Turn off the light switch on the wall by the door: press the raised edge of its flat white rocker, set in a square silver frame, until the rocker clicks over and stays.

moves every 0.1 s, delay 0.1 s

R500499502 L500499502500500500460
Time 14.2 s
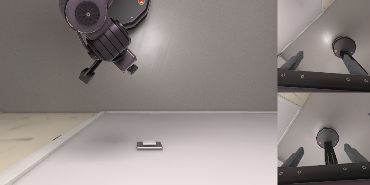C591 R404664349500600500429500571110e395591434 L486674274500600500429500571110e520603343

L501501498498500500460
L503504492494499501460
L505508486490498501500
L508511480486497502460
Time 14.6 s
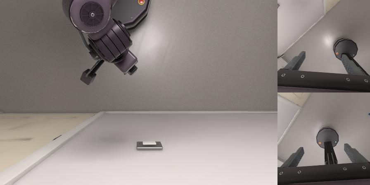C591 R404664349500600500429500571110e395591434 L487676270499600492428505569084e524605343

L509513475484496502460
L509514472482496502460
L509514471481496502460
R499500502 L509514471481496503460
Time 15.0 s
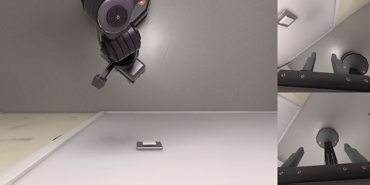C591 R404664349500600500429500571110e395591434 L491682257497594467424519562027e535614343

L509514471481496503500
L510513472481496502500e514515501
L510512472481496502500
L510512472481496502500
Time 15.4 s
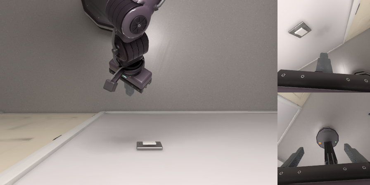C591 R404664349500600500429500571110e395591434 L495689244496581442419532550000e542621344

L510513472481496502500
L511513472481496502500
L511512474482496502500
L510510477484497502500
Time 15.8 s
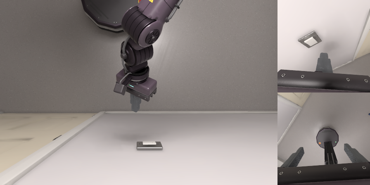C591 R404664349500600500429500571110e395591434 L499695231498562422415541534000e545627342

L509508481486497501500
L507506485488497501500
L505504490491498501500
L504503494494499501500
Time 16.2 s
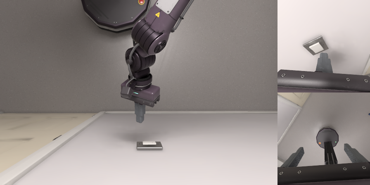C591 R404664349500600500429500571110e395591434 L502698223500548412413544524000e546631339

L503501498
L501499500
hold
hold
hold
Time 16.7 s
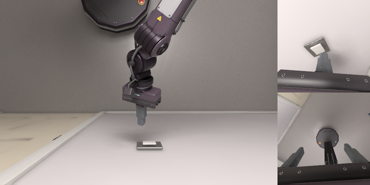C591 R404664349500600500429500571110e395591434 L503699222500546411413544522000e546631338

hold
L500499503
L499498504
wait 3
L505504495
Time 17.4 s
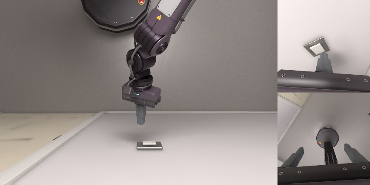C591 R404664350500600500429500571110e395591434 L503698223500546411413544522000e546631339

L510509487
L512513481
L512513477
L510510479
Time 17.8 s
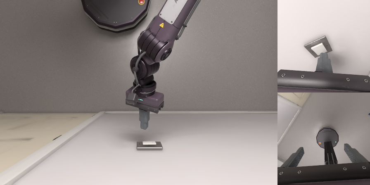C591 R404664349500600500429500571110e395591434 L507703216500546411413544522000e545636334

L506506483
L503501487
L501498489
L500498492
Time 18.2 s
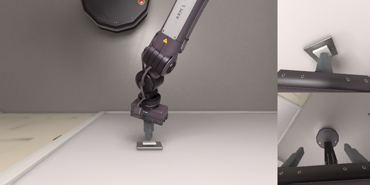C591 R404664349500600500429500571110e395591435 L509706207500546411413544522000e544641329

L500499494
L500499496
hold
hold
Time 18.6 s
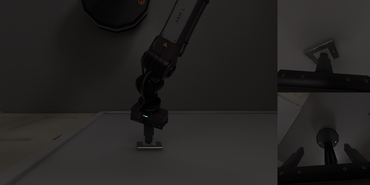C591 R404664350500600500429500571110e395591434 L509706206500546411413544523000e544642328

L500499508499500500500
L500499520499500500540
L500499534500500500540
L500497543499500500540e502474520
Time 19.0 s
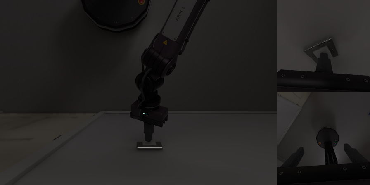C591 R404664349500600501429500571110e395591434 L509706210500546411413544523000e545637333

L500497543499500500540
L500498538500500500540
L500499529500500500540
L500501522500500500540
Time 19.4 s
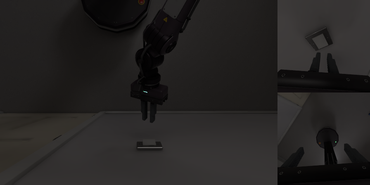C591 R404664350500600500429500571110e395591435 L509705228500545411413544522032e545628341

L500501515501500500540
L500499511500500500540
L500498507500500500540
L500498504500500500528
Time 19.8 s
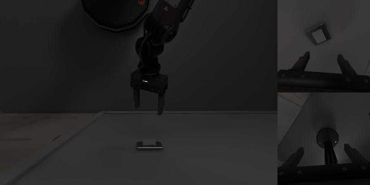C591 R404664349500600500429500571110e395591434 L509706233500545411413544522090e546625344

L500498502
hold
hold
hold
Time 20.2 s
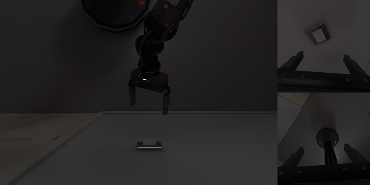C591 R404664350500600500429500571110e395591434 L509706233501545411413544522110e546625344

hold
hold
hold
hold
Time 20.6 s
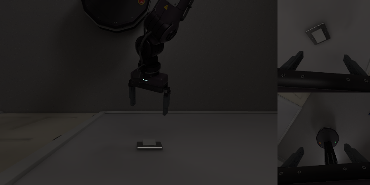C591 R404664349500600500429500571110e395591434 L509706233501545411413544522110e546625344

hold
hold
hold
hold
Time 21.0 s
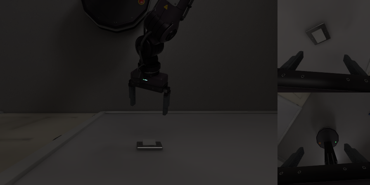C591 R404664349500600500429500571110e395591434 L509706233501545411413544522110e546625344

hold
